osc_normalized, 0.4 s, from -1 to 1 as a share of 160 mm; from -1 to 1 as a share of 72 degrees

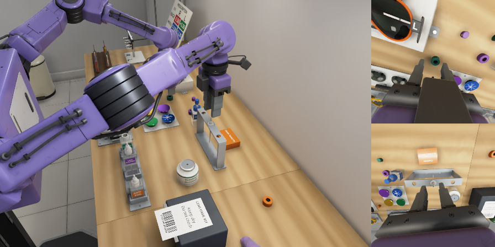R 605 -43 162, 0 0 -100, 10 -100 0, 31. L 575 302 46, 0 0 -100, 11 -99 0, 45. Base. Camera 308 -641 626, 27 74 -61, 94 -35 -1

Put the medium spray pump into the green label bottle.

[0.001, 0.000, -0.176, 0.000, -0.003, 0.000, 0.35, 0.000, 0.000, 0.000, 0.000, 0.000, 0.000, 0.05, 0.000, 0.000, 0.000]
